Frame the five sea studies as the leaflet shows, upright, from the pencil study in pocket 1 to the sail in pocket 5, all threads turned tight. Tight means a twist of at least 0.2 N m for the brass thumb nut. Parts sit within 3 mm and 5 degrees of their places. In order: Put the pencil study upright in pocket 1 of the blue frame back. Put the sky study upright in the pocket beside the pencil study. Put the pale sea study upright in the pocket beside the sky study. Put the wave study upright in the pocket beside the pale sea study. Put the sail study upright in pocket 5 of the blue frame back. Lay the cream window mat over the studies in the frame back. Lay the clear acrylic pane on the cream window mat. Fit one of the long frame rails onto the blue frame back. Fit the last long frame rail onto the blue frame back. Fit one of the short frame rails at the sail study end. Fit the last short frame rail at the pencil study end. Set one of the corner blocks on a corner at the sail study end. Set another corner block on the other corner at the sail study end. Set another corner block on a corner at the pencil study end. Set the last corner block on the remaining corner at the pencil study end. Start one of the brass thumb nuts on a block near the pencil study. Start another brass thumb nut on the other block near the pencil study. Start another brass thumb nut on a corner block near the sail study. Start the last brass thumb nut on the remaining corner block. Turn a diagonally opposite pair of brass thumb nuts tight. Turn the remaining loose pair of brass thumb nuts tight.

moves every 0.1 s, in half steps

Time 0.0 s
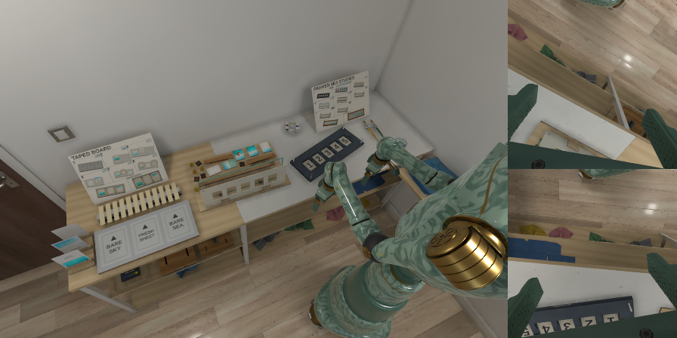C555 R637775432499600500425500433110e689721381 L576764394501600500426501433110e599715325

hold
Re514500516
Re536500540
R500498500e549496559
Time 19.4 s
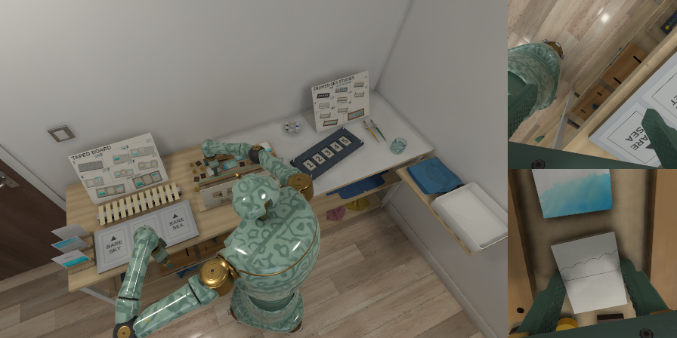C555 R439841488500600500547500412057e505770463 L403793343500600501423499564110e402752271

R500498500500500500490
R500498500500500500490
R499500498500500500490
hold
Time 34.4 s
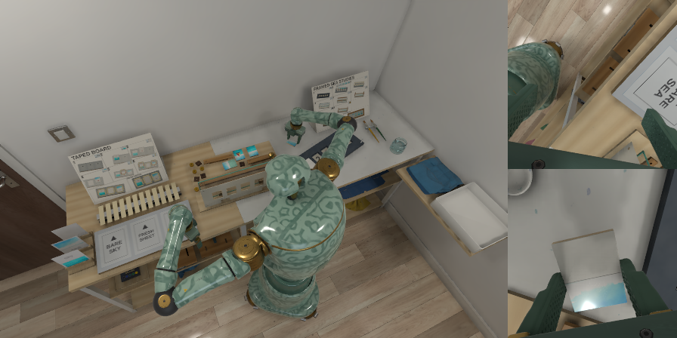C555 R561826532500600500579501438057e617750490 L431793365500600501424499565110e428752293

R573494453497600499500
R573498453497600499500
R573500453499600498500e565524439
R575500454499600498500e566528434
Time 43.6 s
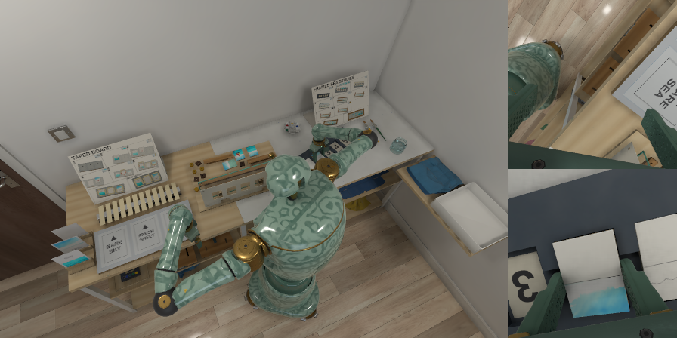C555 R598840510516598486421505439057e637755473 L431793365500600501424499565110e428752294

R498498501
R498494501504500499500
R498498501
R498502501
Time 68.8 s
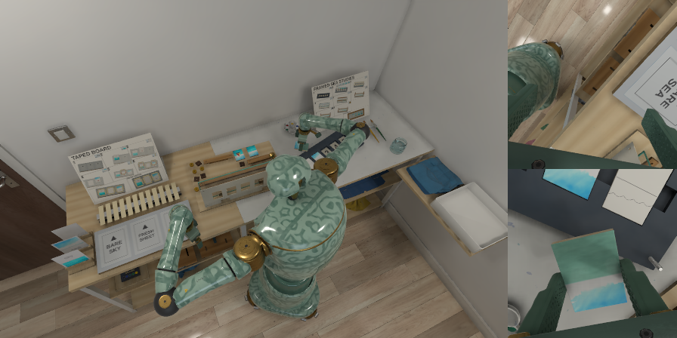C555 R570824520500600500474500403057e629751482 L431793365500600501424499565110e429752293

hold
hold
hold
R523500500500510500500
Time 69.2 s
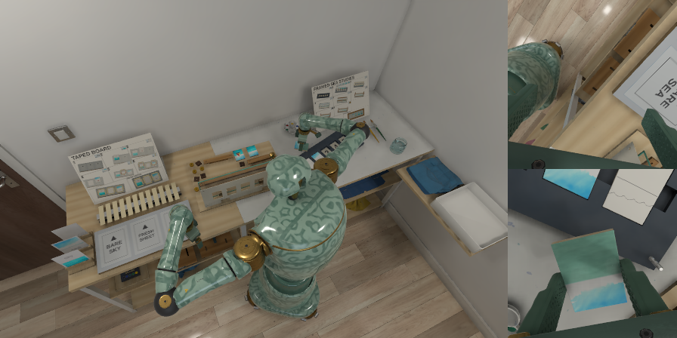C555 R570824520500600500474500403057e629751482 L431793365500600501424499565110e429752293

R551500501500522500500
R584502502500534500500
R605502503500542500500
R618502505500548500500
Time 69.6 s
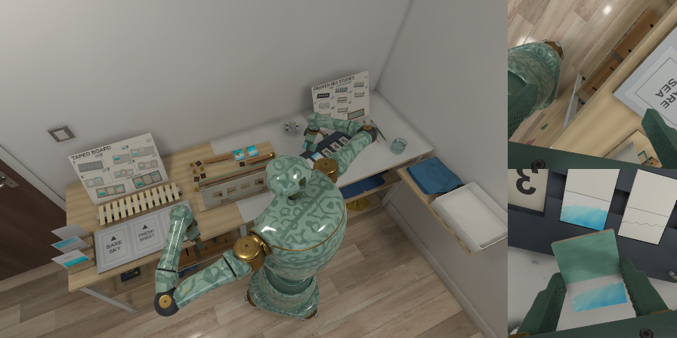C555 R585824521500600500453500411057e637749474 L431793365500600501424499565110e429752293

R618504505500548500500
R611514503500548500500e536494451
R601524503500546500500
R566534502502532499500
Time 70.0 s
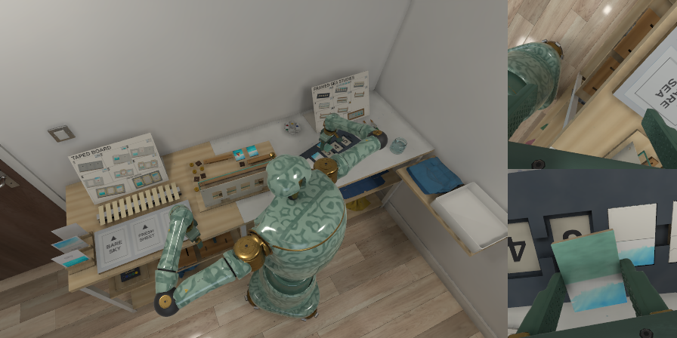C555 R608827522499600500426499433057e644747464 L431793365500600501424499565110e429752293

R532540501501516497500
R508526499501506497500
R502508499500502500500
hold
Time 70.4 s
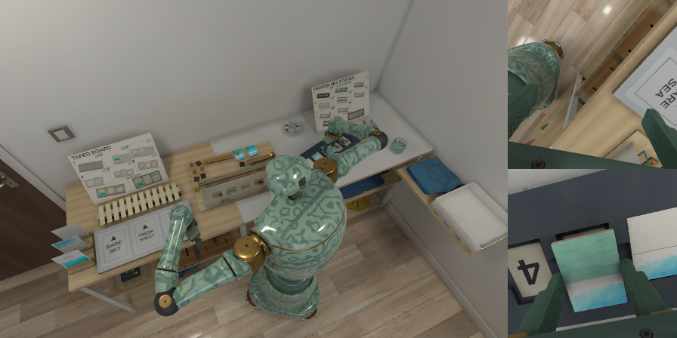C555 R613833522501600500421500439057e644747464 L431793365500600501424499565110e429752293

hold
R501510502
R503520501
R503522501501502502500
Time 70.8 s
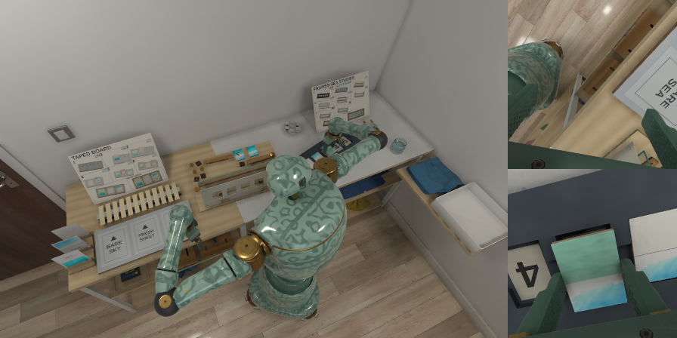C555 R613834522500600500421500439057e644747465 L431793365500600501424499565110e429752293

R502518499
R502510499
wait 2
R499500498
hold
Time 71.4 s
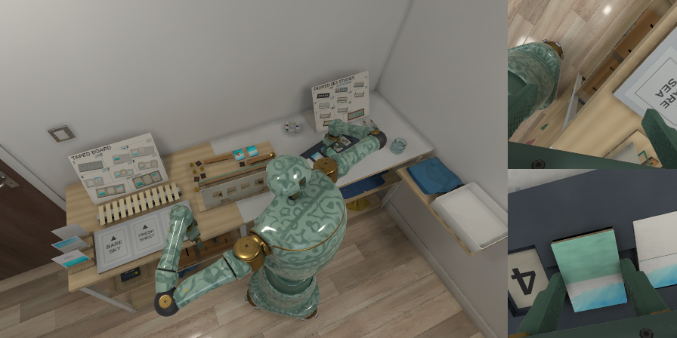C555 R613838522499600500420499439057e643748466 L431793365500600501424499565110e429752293

R500502500498498501500
R500504500
hold
hold
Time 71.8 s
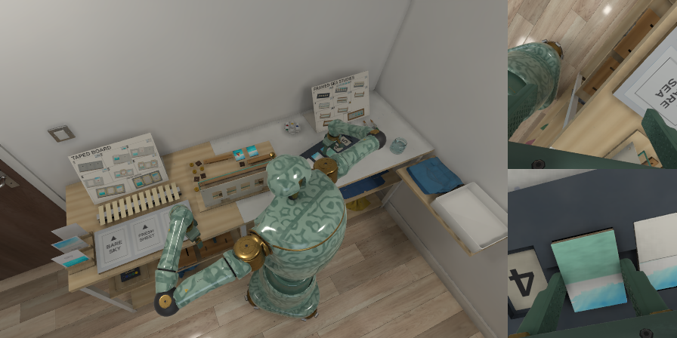C555 R613838522499600499421499439057e643748466 L431793365500600501424499565110e429752293

hold
R500504500
R500508500
R502512499
R502514499
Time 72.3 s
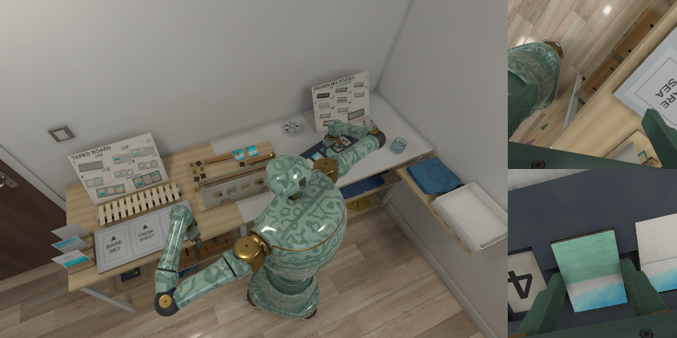C555 R613840522499600499421499439057e642748467 L431793365500600501424499565110e429752293

hold
hold
hold
R500502500500500500510
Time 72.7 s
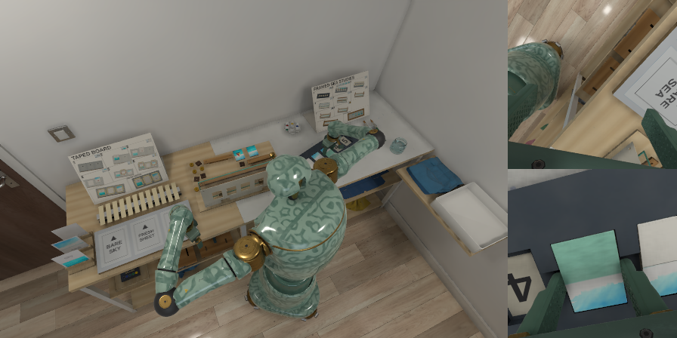C555 R613841522499600499421499439057e642748467 L431793365500600501424499565110e429752293

R500502500500500500507
hold
hold
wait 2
R496474499500496500506
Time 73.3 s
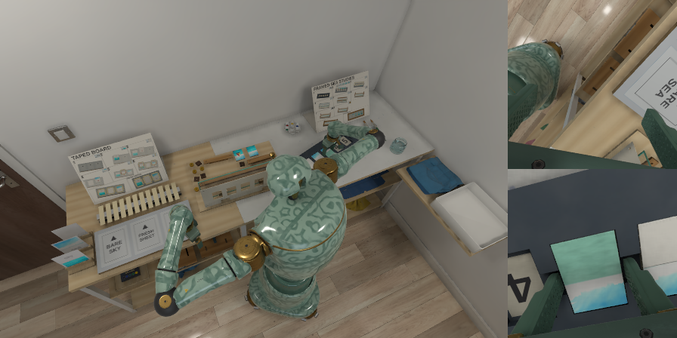C555 R613841522499600499421499439064e642748467 L431793365500600501424499565110e429752293

R485446501500486500500e511498483
R462430501500460500500e506500492
R431430503500436500500e494502508
R403452507500422500500e476506534
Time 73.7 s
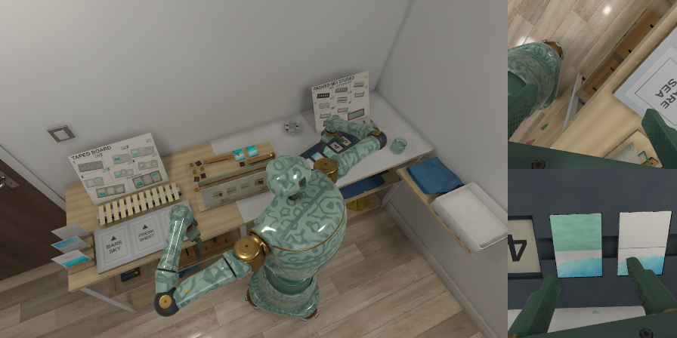C555 R605828523499600500440499420070e643748466 L431793365500600501424499565110e429752293

R384482507500418500500e458512555
R373498507500416500500e443516567
R371500507500416500500
R374500509500418500500
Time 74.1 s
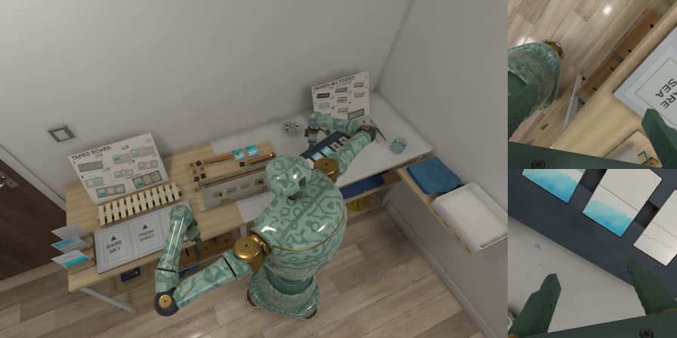C555 R584826524500600499488499401070e633750478 L431793365500600501424499565110e429752293

R371498507500418500500
R371500507500418500500
R374500509501418502500
R376500508501418502500
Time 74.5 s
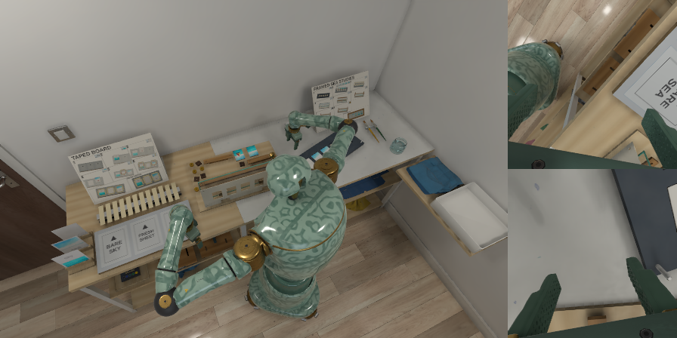C555 R557826526501600499547499412070e614753491 L431793365500600501424499565110e429752293

R377500507501418502500e400512540
R374500509501418502500e391508534
R374500509501418502500
R374500509503418501500
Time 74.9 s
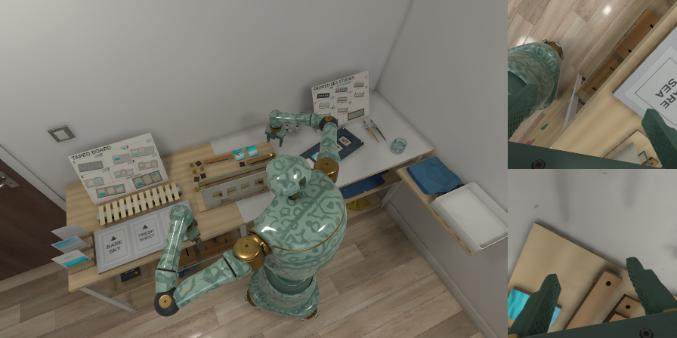C555 R527826528500600499592499461070e591756499 L431793365500600501424499565110e429752293

R376500508503420501500
R378500509503420501500
R386502508501426502500
R413510505501442502500
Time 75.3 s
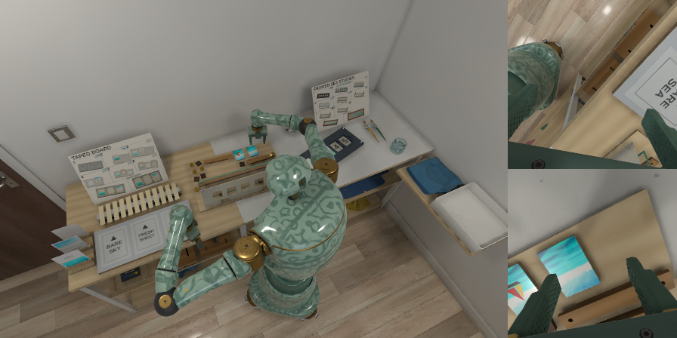C555 R501827529500600499598500517070e566760498 L431793365500600501424499565110e429752293

R444514505503464501500
R476510504503484501500
hold
hold
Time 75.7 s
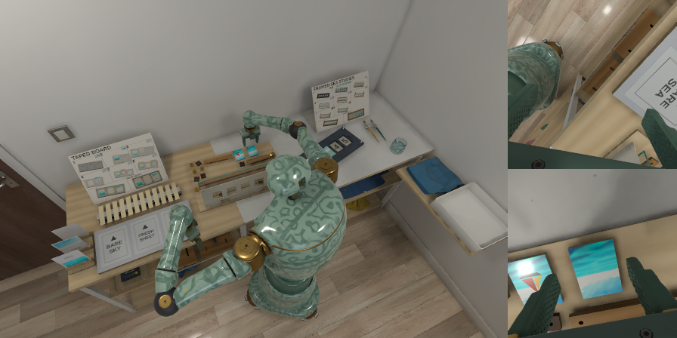C555 R494829530500600499594500534070e557762496 L431793365500600501424499565110e429752293

hold
hold
hold
R503498503
hold
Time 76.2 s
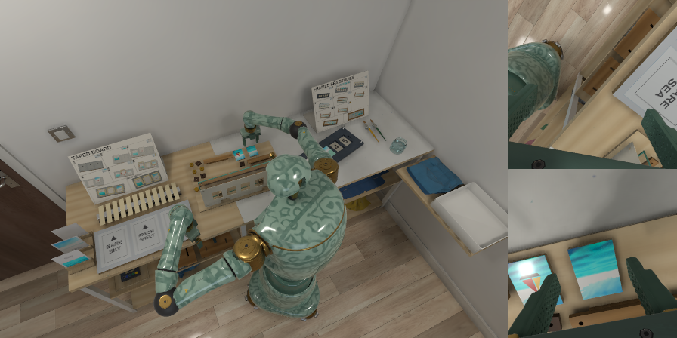C555 R494829530500600500594500534070e557762496 L431793365500600501424499565110e429752293

hold
hold
R505518485500498500500
R510536473
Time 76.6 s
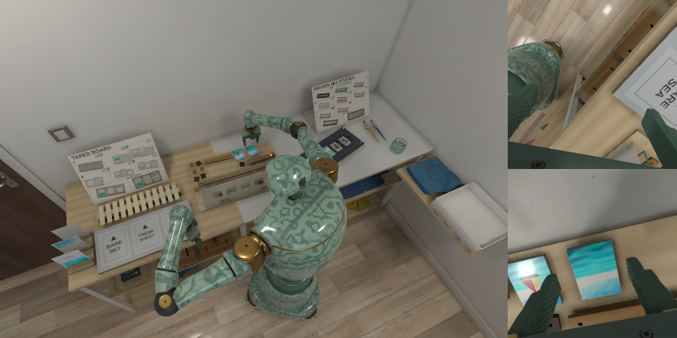C555 R494830529500600500594500534070e558763496 L431793365500600501424499565110e429752293

R510542473
R507540478
R504534488
R502528495
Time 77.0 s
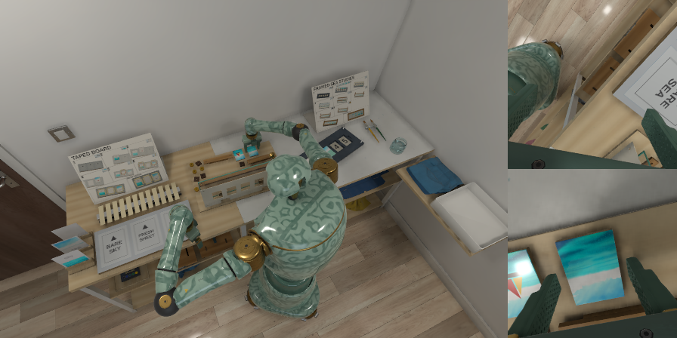C555 R496838525500600500594500534070e560767496 L431793365500600501424499565110e429752293

R502514499
hold
R500500500
R500500500500500500460
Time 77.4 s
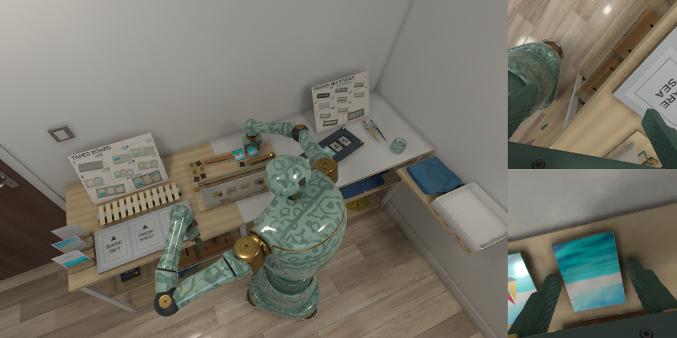C555 R496840525500600500594500534070e560768496 L431793365500600501424499565110e429752293

R500500500500500500460
R500498500500500500460
R502498499500500500490
R501498497500500500490
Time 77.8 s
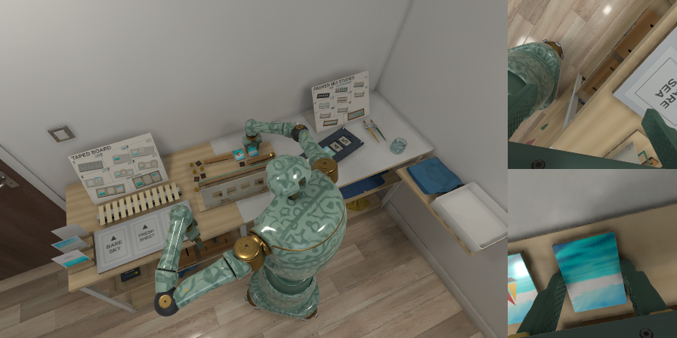C555 R496840525500600500594500534057e560768496 L431793365500600501424499565110e429752293

R500500500500500500490
R500500500e498492501
hold
hold
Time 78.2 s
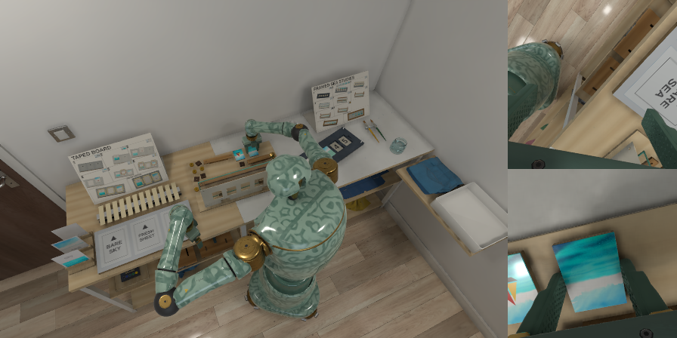C555 R496841525500600500594500534057e560767496 L431793365500600501424499565110e429752293

hold
hold
R504474501500504500500
R517450500500512500500
R556448503500536500500
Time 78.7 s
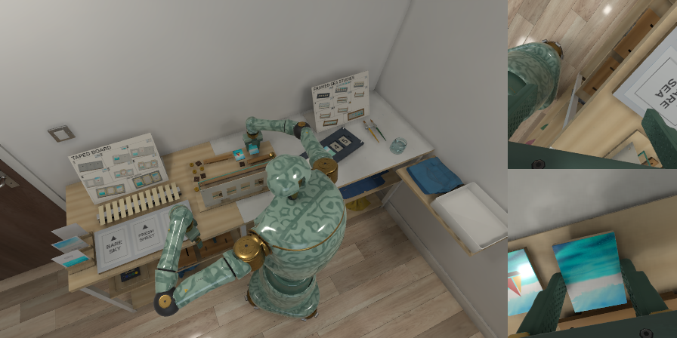C555 R498834525500600500596500528057e563765497 L431793365500600501424499565110e429752293

R596464506500558500500
R622476508500572500500
R626480508497576499500
R630482507497578499500
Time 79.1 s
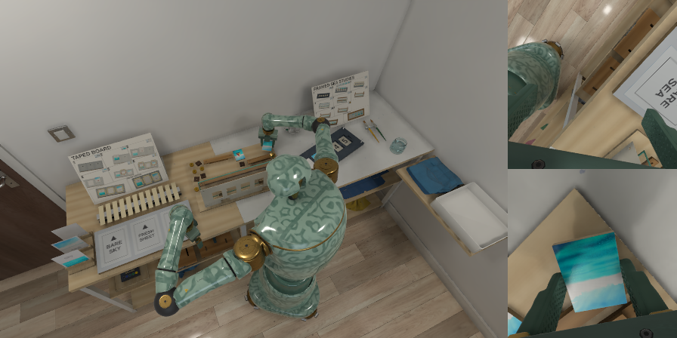C555 R523829527499600500597501477057e586759499 L431793365500600501424499565110e429752293

R628484508497576499500
R630484507499576498500
R630482507499576498500
R630484509498578501500
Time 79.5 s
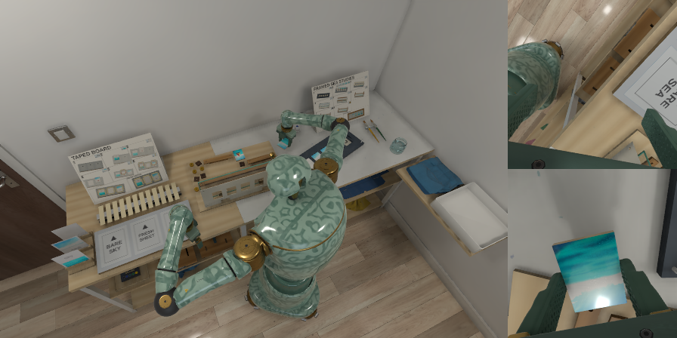C555 R549826528500600501571501430057e608755494 L431793365500600501424499565110e429752293

R628488508498576501500
R630492507499576498500
R630496509499576498500
R629500510499576498500
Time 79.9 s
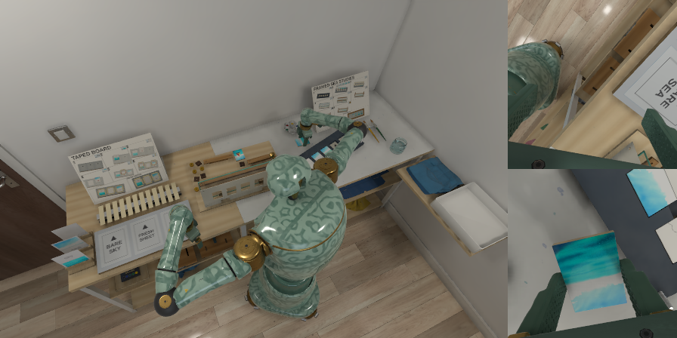C555 R573825530500600500530500404057e626751484 L431793365500600501424499565110e429752293

R626500508500574500500
R628498508500574500500e555492451
R630498507500574500500e547496452
R628500508499576498500
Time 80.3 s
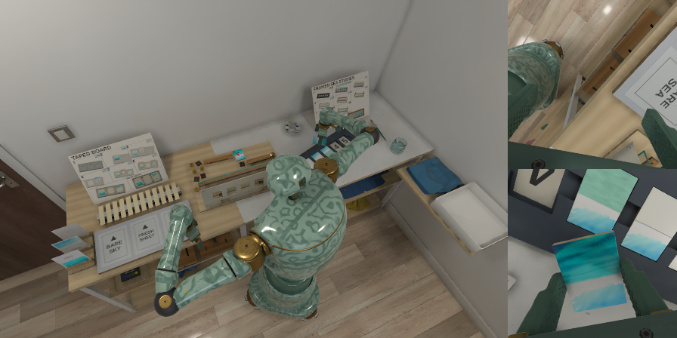C555 R603825532499600500469500405057e637749473 L432793365500600501424499565110e429752293

R625502507499574498500
R620508509500572500500
R609516508500568500500
R574532506501550497500
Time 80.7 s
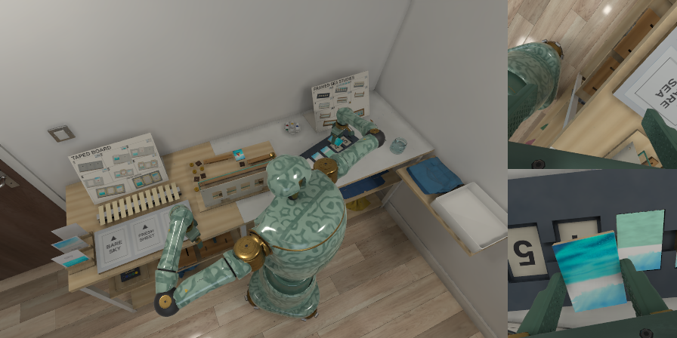C555 R627827534499600499426499433057e642747468 L432793365500600501424499565110e429752293

R535540503501528497500
R511530500
hold
hold
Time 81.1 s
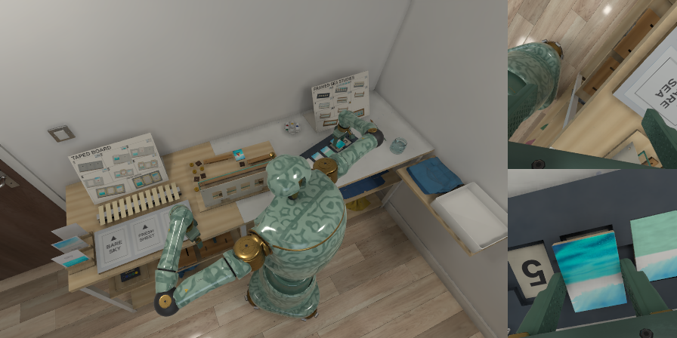C555 R629833534500600500421500438057e641748469 L431793365500600501424499565110e429752293

hold
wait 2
R497500499
hold
R497500499
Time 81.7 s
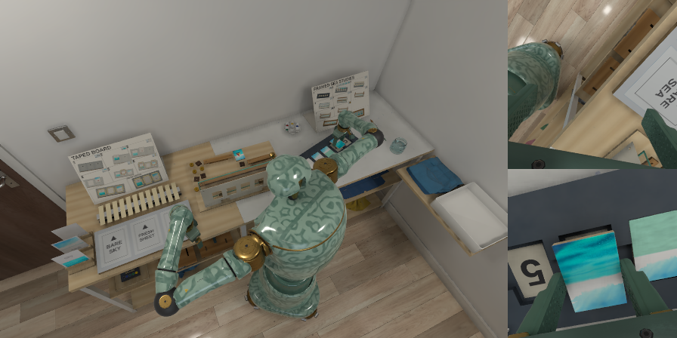C555 R629833534500600500421500438057e641748469 L431793365500600501424499565110e429752293

hold
hold
R500510500
R500520500501500502500
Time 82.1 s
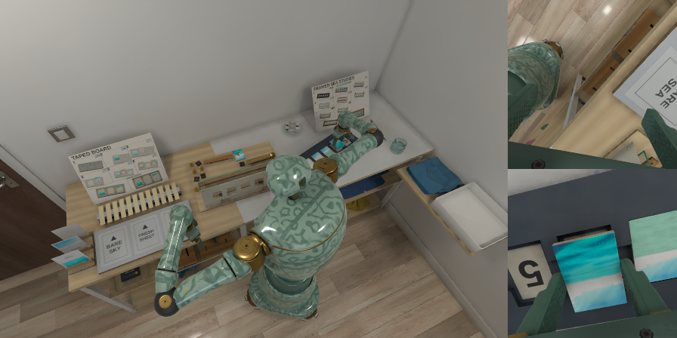C555 R628834534500600500421500438057e641748469 L431793365500600501424499565110e429752293

R501522502
R503518501
R500512500502500499500
hold
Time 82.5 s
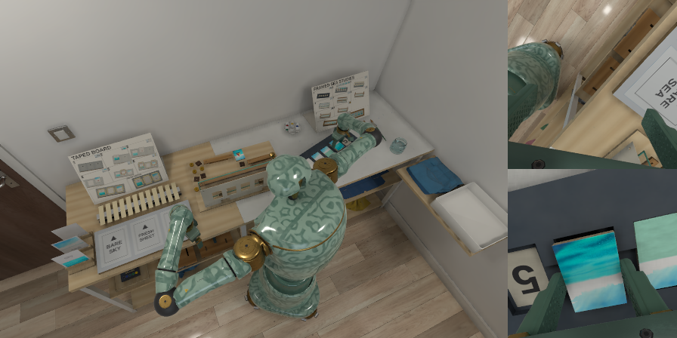C555 R628838534500600501421500438057e640749470 L431793365500600501424499565110e429752293

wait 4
R502498499
hold
hold
hold
R501502497
R501504497
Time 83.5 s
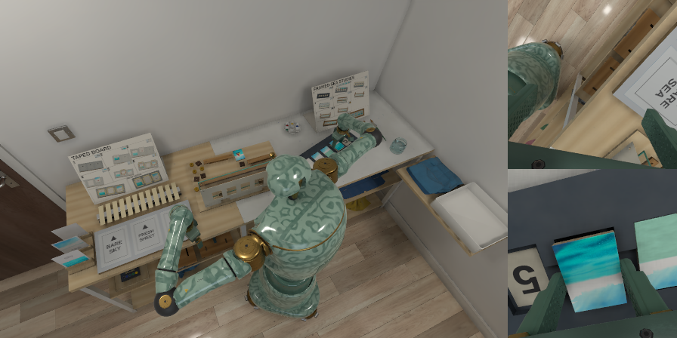C555 R629838534500600501421500438057e640749470 L431793365500600501424499565110e429752293

R501502497e503506497
hold
hold
hold
